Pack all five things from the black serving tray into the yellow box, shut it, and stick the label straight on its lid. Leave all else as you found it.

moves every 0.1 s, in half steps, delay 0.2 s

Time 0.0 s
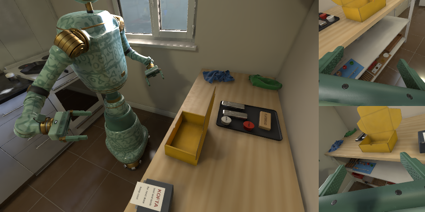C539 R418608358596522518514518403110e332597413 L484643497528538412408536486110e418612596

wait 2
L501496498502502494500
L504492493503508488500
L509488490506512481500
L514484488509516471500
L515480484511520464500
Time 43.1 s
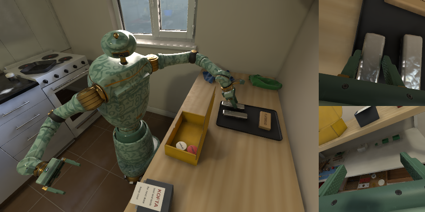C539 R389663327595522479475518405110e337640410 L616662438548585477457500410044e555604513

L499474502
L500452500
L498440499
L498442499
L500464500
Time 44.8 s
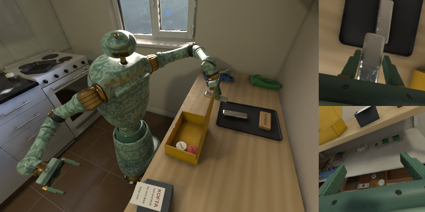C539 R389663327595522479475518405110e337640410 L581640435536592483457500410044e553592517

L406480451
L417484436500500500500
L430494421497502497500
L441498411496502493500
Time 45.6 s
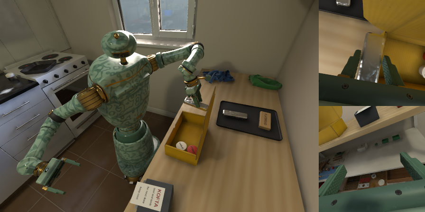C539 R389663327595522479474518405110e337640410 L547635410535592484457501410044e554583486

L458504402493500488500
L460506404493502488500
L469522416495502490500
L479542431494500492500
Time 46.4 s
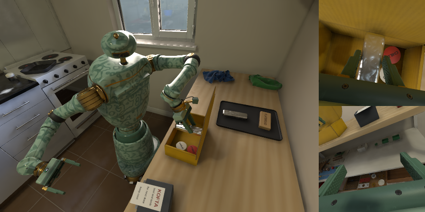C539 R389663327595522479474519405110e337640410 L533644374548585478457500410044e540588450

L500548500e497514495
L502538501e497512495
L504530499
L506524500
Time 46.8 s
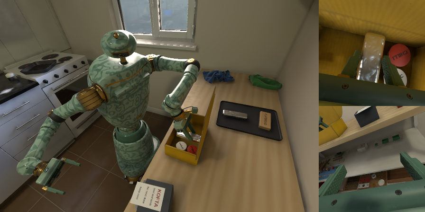C539 R389663327595522479475518405110e337639410 L533657374548585477457500410044e540594448

L502514499
hold
L502502501
hold
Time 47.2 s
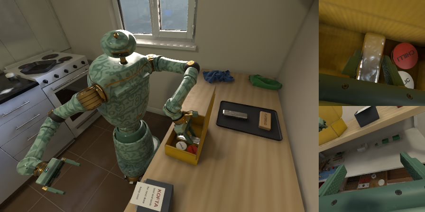C539 R389663327595522479475518405110e337639410 L534662374548585477457500410044e540597448

L502502501500500500509
hold
L500496500
L499470502
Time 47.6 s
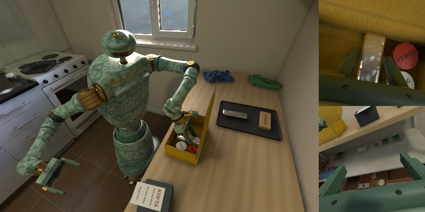C539 R389663327595522479475518405110e337639410 L534663374548585477457500410053e540597448

L499442502
L497418503
L496406507502500501503
L506416529501500502500
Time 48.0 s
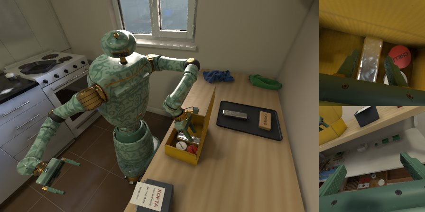C539 R389663327595522479475518405110e337639410 L534654374548585477457500410053e541593449

L523438557501500504500
L537470580503498505500
L542494592505498506505
L545502595504498507500
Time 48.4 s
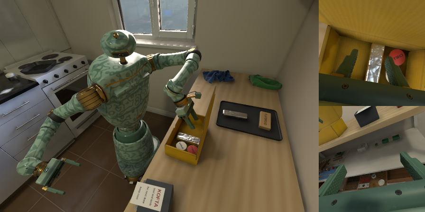C539 R389663327595522479475518405110e337639410 L537639382546586477457499410056e543582456

L544504597504498507503
L544504597504498507500
L544504597505498506503
L547506595505498506500
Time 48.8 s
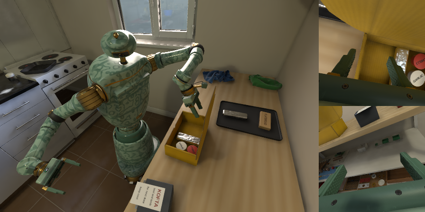C539 R389663327595522479475518405110e337639410 L546639402542588480458499409064e551582476

L549506594505498506505
L560506587503498505500
L573508572
L587512545501498498500
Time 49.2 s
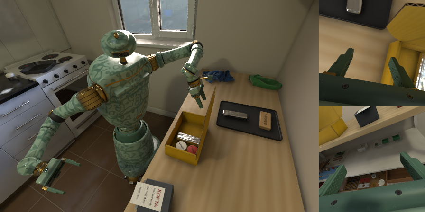C539 R389663327595522479475518405110e337639410 L557640422539590482459500409072e554584499

L597512516499496496500
L601512490498496493500
L602512474497496491500
L601510463497496489500
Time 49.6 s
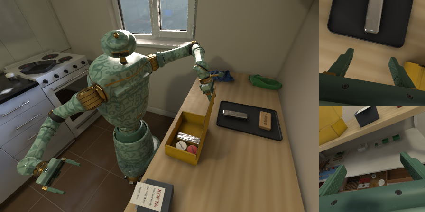C539 R389663327595522479475518405110e337639410 L576642429540590482460499408072e554589512

L596510460496498486500e508506452
L584510462495498488500e506510458
L572506469495498490500e505514462
L541504481
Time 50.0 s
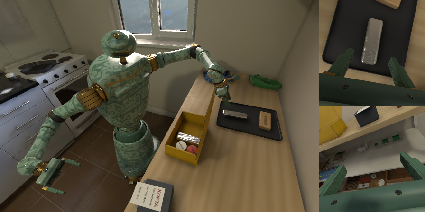C539 R389663327595522479474518405110e337639410 L597645422547586481462500407072e555591504

L512500493
hold
hold
L510520495501498498497
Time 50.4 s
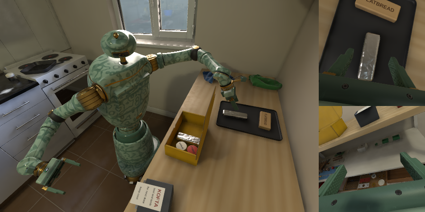C539 R389663327595522479475518405110e337639410 L605646419549585480463500407072e556593499

L522542490501498498496
L524550488500498500497
L519548491
L514540496498500499497
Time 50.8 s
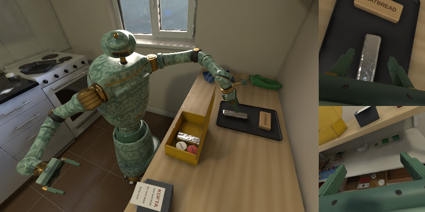C539 R389663327595522479474518405110e337639410 L608652417550585481464500407066e556596496

L509534497
L507532498
L504530499
L502518499
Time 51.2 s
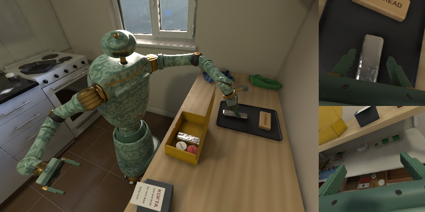C539 R389663327595522479475518405110e337639410 L611660416550584480464500407063e557601494

hold
hold
L498498501500500500497
L499498502500500500496
hold
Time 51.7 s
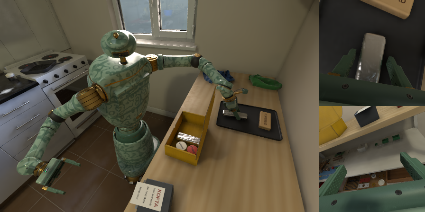C539 R389663327595522479475518405110e337639410 L611664416550584480464500407063e557603493

L500498500
hold
L500498500500500500497
hold
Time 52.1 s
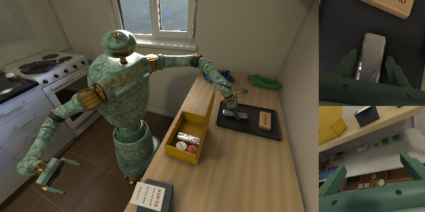C539 R389663327595522479475518405110e337639410 L611664416550584480464500407059e557603493

L498500499500500500497
hold
L499500502500500500497
L499498502
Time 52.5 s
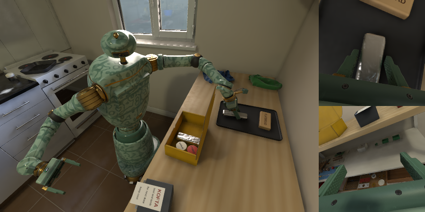C539 R389663327595522479475518405110e337639410 L611664416550584480464500407053e557603493

L500498500500500500497
L500498500
L500500500500500500497
hold
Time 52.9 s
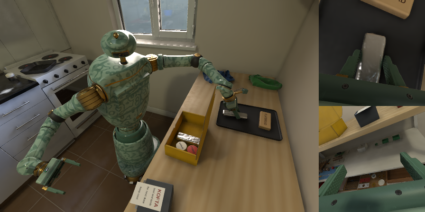C539 R389663327595522479475518405110e337639410 L611664416550584480464500407047e557603493

hold
L499500502500500500497
hold
L500496500
L500474500
L498450499
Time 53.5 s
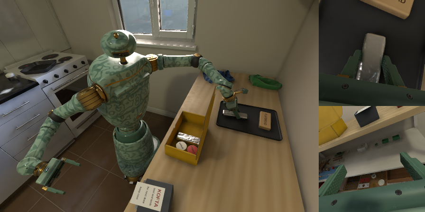C539 R389663327595522479475518405110e337639410 L611664416550585481464500407044e557603493

L498440501
L498444501
L500464500
L500486500
